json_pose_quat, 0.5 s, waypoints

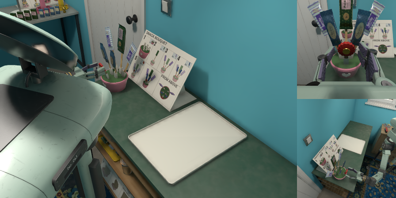R 798 204 159, 83 -56 2, -56 -83 -1, 68. Base. Camera -305 -457 923, 75 26 -61, 33 -94 0
{"arm": {"position": [0.798, 0.204, 0.159], "rotation": [0.208, 0.669, -0.208, 0.682], "gripper": 0.068}, "base": [0.000, 0.000, 0.000]}

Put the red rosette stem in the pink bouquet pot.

{"arm": {"position": [0.755, 0.233, 0.176], "rotation": [0.197, 0.703, -0.216, 0.648], "gripper": 0.108}}
